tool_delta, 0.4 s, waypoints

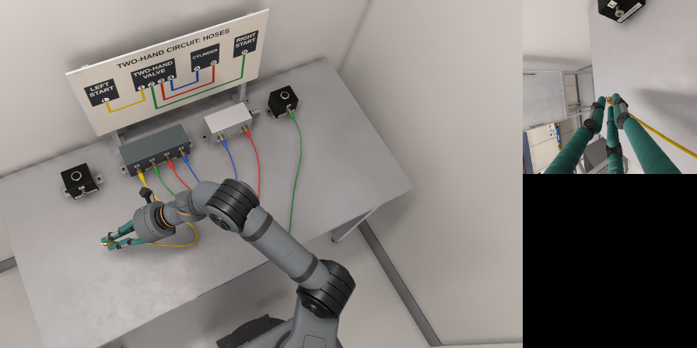R -291 1218 295, -77 61 -18, 23 54 81, 17. Camera 1326, 10 91 39, 99 -11 0

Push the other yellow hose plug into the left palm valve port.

R544525515477524537483
